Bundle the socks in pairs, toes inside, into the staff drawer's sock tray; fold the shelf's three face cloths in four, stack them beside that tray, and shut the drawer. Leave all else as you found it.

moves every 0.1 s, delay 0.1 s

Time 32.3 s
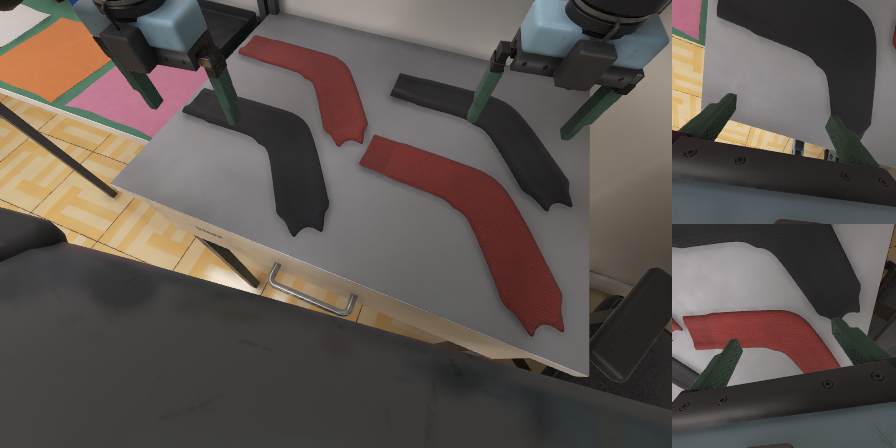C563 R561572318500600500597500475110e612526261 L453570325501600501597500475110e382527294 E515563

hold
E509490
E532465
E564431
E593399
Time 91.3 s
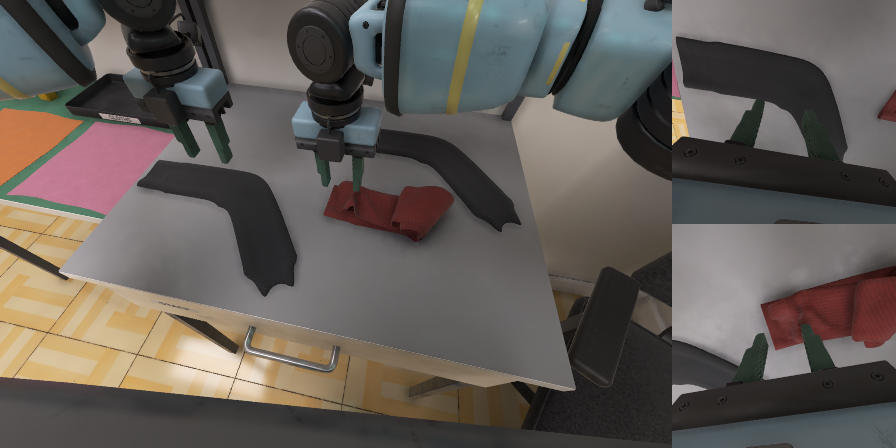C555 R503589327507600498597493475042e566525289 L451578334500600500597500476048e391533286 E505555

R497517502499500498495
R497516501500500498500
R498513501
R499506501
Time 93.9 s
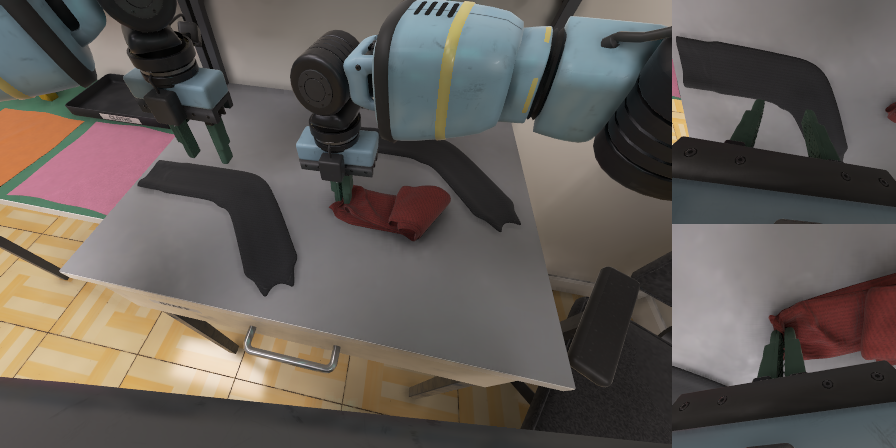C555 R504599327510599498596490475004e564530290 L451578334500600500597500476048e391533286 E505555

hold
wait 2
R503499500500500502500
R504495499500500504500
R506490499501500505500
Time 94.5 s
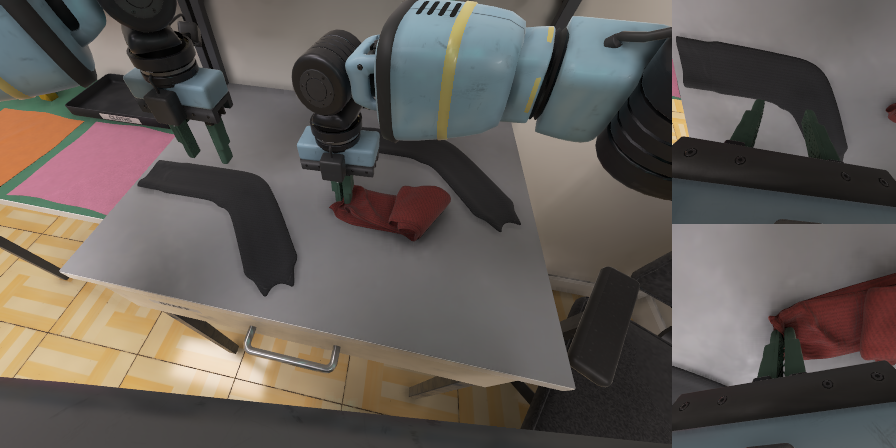C555 R504598327509600498596491475004e566529289 L451578334500600500597500476048e391533286 E505555

R507485499502500506495
R508483498502500508500
R510482497502500508500
R512483497502500508500
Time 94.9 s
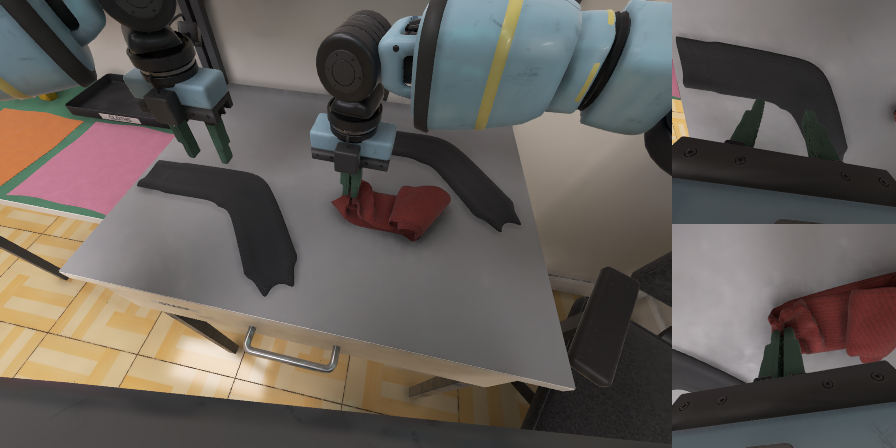C555 R507593326500600500597500475003e575527288 L451578334500600500597500476048e391533286 E505555

R512484497502500507500
R513485496501500507500
R514486496501500506500e526494491
R515488496501500506500
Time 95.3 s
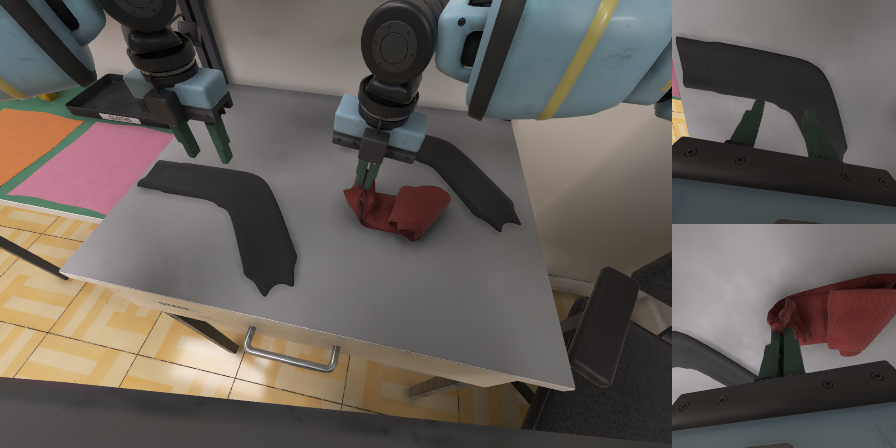C555 R512586325489599503596512475003e586525285 L451578334500600500597500476048e391533286 E505555

R514489496501500505500
R512493497501500504500
R508494498501500503500
R504497498
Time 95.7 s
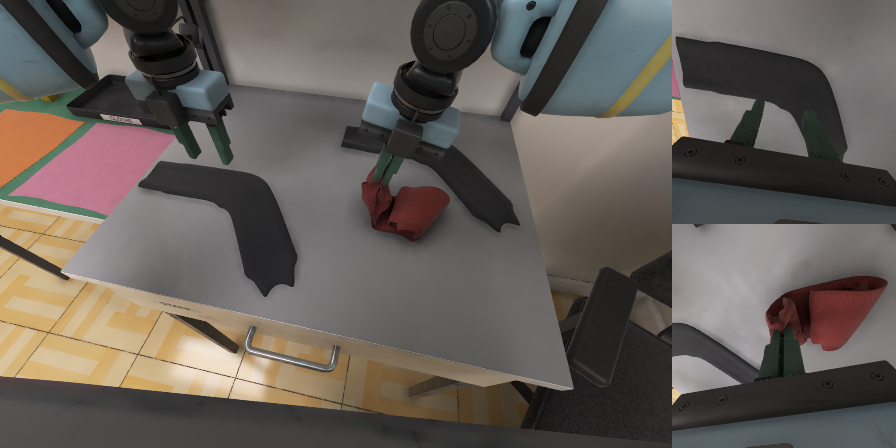C555 R518582323481598504595519475003e596525282 L451579334500600500597500476048e391533286 E505555

hold
hold
hold
R504500499501500502500
R509500498501501504500
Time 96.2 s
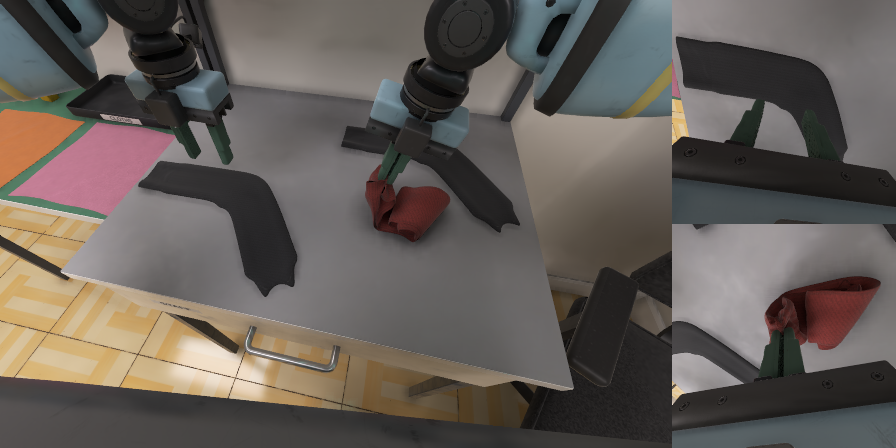C555 R519581323480598505595520475003e598525281 L451578334500600500597500476048e391533286 E505555

R514499497501502505500
R516499496502502506500
R519499495502501507500
R521500494502502507500e528505482
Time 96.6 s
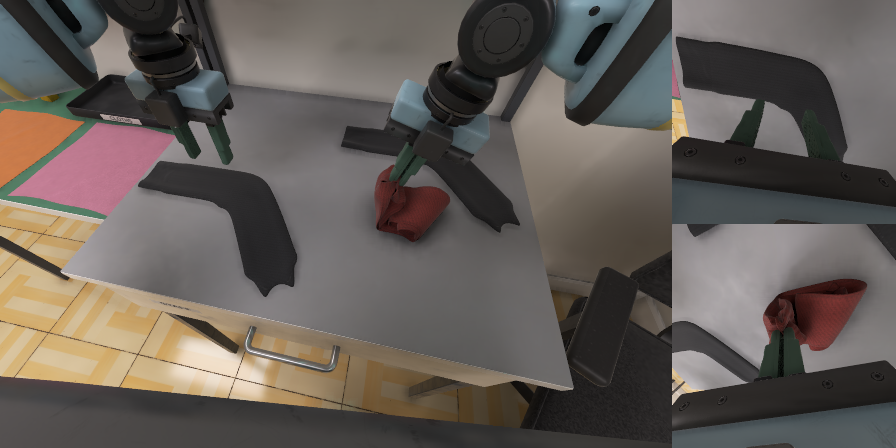C555 R525580322473596507592528474003e606527277 L451578334500600500597500476048e391533286 E505555

R521501494503503508500
R520503494503503509500
R520507494503503509500
R520511494503504508500
